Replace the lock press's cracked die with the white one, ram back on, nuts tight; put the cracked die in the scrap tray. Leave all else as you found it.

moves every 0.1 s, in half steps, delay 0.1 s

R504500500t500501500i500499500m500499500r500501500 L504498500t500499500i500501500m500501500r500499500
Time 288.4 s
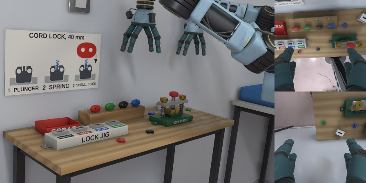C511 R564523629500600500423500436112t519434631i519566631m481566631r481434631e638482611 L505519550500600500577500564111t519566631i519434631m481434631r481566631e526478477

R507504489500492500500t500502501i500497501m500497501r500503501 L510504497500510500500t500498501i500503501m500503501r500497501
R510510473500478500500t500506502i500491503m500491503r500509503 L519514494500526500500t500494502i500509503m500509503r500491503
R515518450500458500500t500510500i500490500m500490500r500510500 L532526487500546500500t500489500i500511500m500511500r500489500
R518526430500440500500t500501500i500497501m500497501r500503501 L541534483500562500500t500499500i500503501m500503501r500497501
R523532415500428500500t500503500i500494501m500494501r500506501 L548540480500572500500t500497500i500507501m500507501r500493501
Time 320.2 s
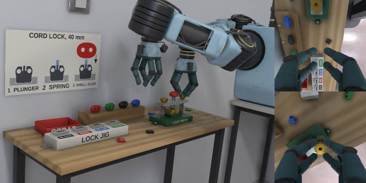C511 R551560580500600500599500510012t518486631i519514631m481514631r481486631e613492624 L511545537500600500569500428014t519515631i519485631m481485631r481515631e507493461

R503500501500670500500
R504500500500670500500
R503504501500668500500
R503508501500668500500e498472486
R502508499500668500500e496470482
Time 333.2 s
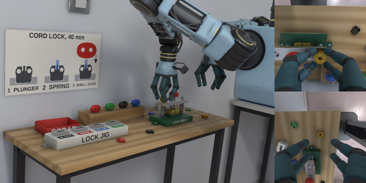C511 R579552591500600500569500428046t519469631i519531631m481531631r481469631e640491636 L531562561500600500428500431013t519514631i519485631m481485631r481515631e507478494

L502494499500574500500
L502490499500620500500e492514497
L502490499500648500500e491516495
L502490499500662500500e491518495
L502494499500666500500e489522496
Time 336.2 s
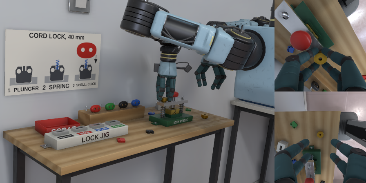C511 R579552591500600500569500428046t519469631i519531631m481531631r481469631e640491636 L531562561500600500510500400006t519510631i519488631m481491631r481511631e501494492

Lm500509495
Lm500509496
Lm500509496
hold
L499498498
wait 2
L499498498500450500500t499493497i500512495m500511495r500489496
L499498498500400500500t499492496i500513493m500513493r500488494
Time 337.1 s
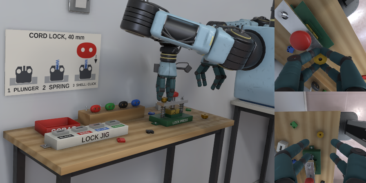C511 R579552591500600500569500428046t519469631i519531631m481531631r481469631e640491636 L531562561500600500510500401000t519507630i519493630m481493630r481506629e501494492

L499498498500358500500t500491496i500513493r500487494e501490497
L499498498500340500500i500513493
L501498497500334500500
L501498497500332500500
L501498497501330502500e504486503
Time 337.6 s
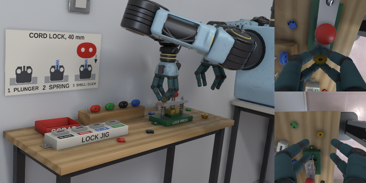C511 R579552591500600500569500428046t519469631i519531631m481531631r481469631e640491636 L531562561501600500585499448000t519507630i519494630m481493630r481506629e501493492

L501498497501330502500
L501498497500330500500
L501498497500332500500e505484502
L499498498500332500500
L500496500498332501500
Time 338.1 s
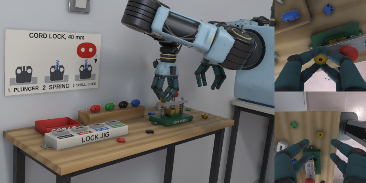C511 R579552591500600500569500428046t519469631i519531631m481531631r481469631e640491636 L531562561500600500584500555000t520507630i519494630m481495629r481505629e501491492

L500498500498330501500
L500498500500330500500e506482504
L500498500500330500500
L500498500500332500500
L499496498500332500500
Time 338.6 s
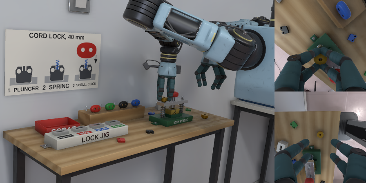C511 R579552591500600500569500428046t519469631i519531631m481531631r481469631e640491636 L531562561500600500487500599000t520506630i519494630m481494629r481505629e503488492

L499498498498332501500e507480505
L499498498500330500500
L499498498500330500500
L499498498500330500500e509478505
L499498498500332500500
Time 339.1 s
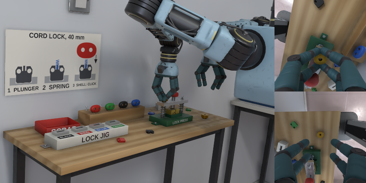C511 R579552591500600500569500428046t519469631i519531631m481531631r481469631e640491636 L531562561500600500405500531000t520506630i519494630m481494629r481504629e504484493

L499498498500332500500
L499496498500340500500r500490495e512476506
L499496498500380500500t499496498i500509496m500507497r500494497
L499494498t499503500i500500499m500499500r500503500
L499494498500468500500t499507502i500493501m500493502r500509502
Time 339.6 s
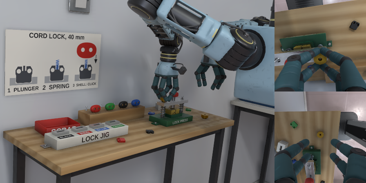C511 R579552591500600500569500428046t519469631i519531631m481531631r481469631e640491636 L531562561500600500423500437000t519506630i519493630m481493630r481505629e506480494

Lt499508501i500493501m500492501r500510502
Lt499507501i500493501m500493501r500509502
L502498499t500503500i500495501m500494501
Lm500499500r500501500
Lt500499500i500497500
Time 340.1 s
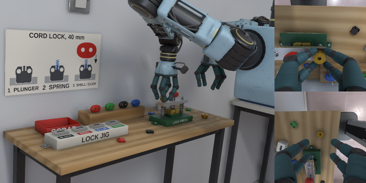C511 R579552591500600500569500428046t519469631i519531631m481531631r481469631e640491636 L531562561500600500428500430014t518515631i519485631m481485631r481515631e506479493

Lt500499500
Li500501500m500501500
Li500502500
L504500498i500503500
hold
Li500501500
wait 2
L502496499500550500500
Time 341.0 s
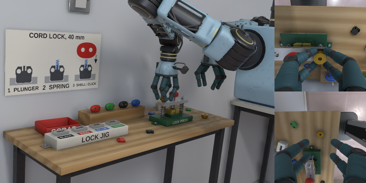C511 R579552591500600500569500428046t519469631i519531631m481531631r481469631e640491636 L531562561500600500428500430012t518514631i519486631m481486631r481515631e506479494

L502492499500600500500
L502488499500642500500
L501488497500658500500e491520495
L502492499500664500500e492518497
L502494499500668500500e492516497
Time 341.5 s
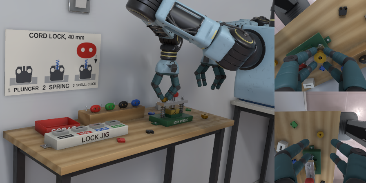C511 R579552591500600500569500428046t519469631i519531631m481531631r481469631e640491636 L531560561500600500400500494012t518514631i519486631m481486631r481515631e505482493

L502498499500668500500
L502498499500668500500
L502500499500668500500e493518499
L501500497502668499500
L502500499502670499500
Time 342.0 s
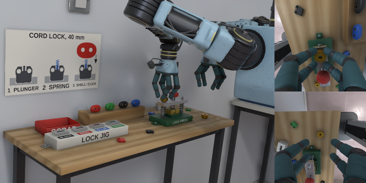C511 R579552591500600500569500428046t519469631i519531631m481531631r481469631e640491636 L531560561500600500451501587012t518514631i519486631m481486631r481515631e503486492

L502498499502670499500e495516498
L502498499501670502500
L502498499501668502500
L502500499500668500500e496512500
L501500497500668500500
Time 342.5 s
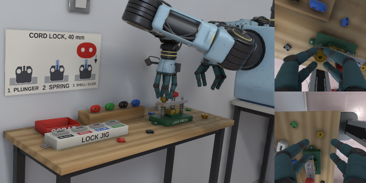C511 R579552591500600500569500428046t519469631i519531631m481531631r481469631e640491636 L531560561500600500558500582012t518514631i519486631m481486631r481515631e502489492

L501500497500668500500
L502500499502668499500e496512497
L502500499502668499500
L502502499500670500500
L502504499500670500500
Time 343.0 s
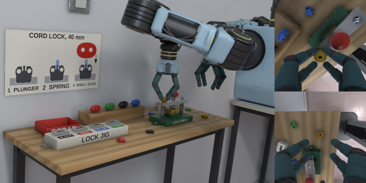C511 R579552591500600500569500428046t519469631i519531631m481531631r481469631e640491636 L531560561500600500599500484012t518514631i519486631m481486631r481515631e501491491

L502508499500670500500e496512502
L502508499500668500500e496512502
L502508499500660500500t500495500i500505500m500505500r500495500e497510504
L502506499500618500500e497512504
L502506499500570500500t500495500i500505500m500505500r500495500
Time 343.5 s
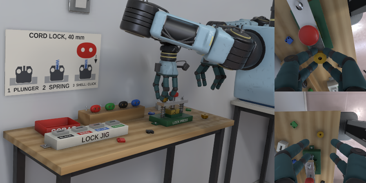C511 R579552591500600500569500428046t519469631i519531631m481531631r481469631e640491636 L531562561500600500523500403006t518511631i519488631m481489631r481512631e501494492

Lt500501500i500501500
Lt500497499i500507497m500505498r500494497
Lt500493497i500513494m500510495r500488494
Lt500490496i500517492m500514493r500484492
Lt500495497i500510495m500508496r500491496
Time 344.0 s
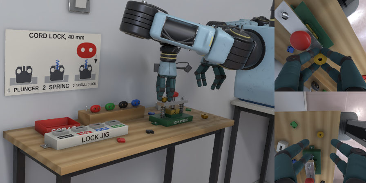C511 R579552591500600500569500428046t519469631i519531631m481531631r481469631e640491636 L531562561500600500510500400000t519508630i519492630m481492630r481507629e500495492

Lt500495498i500508497m500509497r500493498
L501498497500492500500
L501498497500450500500
L501498497500402500500i500509496m500509496r500492496e503492501
L502498499500362500500
L502498499500344500500t500493497i500511494m500511494r500490495
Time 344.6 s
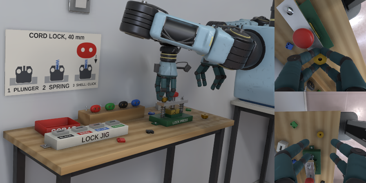C511 R579552591500600500569500428046t519469631i519531631m481531631r481469631e640491636 L531562561500600500529500404000t519507630i519493630m481493630r481506630e500495492

L502498499500336500500t500492497i500513494m500513494r500489495e503486501
L501498497500332500500t499491496i500514493m500514493r500487494
L501498497500332500500
L502498499500330500500
L502498499500330500500e504486503
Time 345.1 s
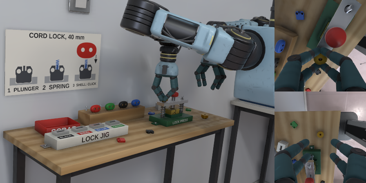C511 R579552591500600500569500428046t519469631i519531631m481531631r481469631e640491636 L531562561500600500598500479000t519507630i519494630m481493630r481506630e501493492

L502498499500330500500
L502498499500332500500
L502498499498332501500e504484503
L502498499498332501500
L502498499498330501500
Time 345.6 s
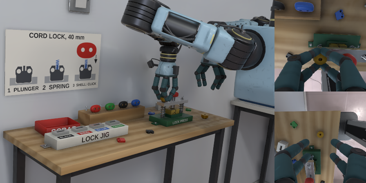C511 R579552591500600500569500428046t519469631i519531631m481531631r481469631e640491636 L531562561501600500561499579000t519507630i519494630m481493630r481506630e502491492

L502498499498330501500e504486505
L501498497500330500500
L501498497501332502500e508480503
L501498497500332500500
L501498497498332501500
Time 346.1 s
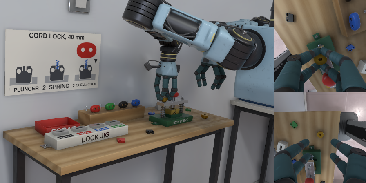C511 R579552591500600500569500428046t519469631i519531631m481531631r481469631e640491636 L531562561500600500445500584000t519507630i519494630m481493630r481506630e503487492

L502498499498330501500
L502498499498330501500e508480507
L501498497500330500500
L501498497500332500500
L501498497500340500500e509478505
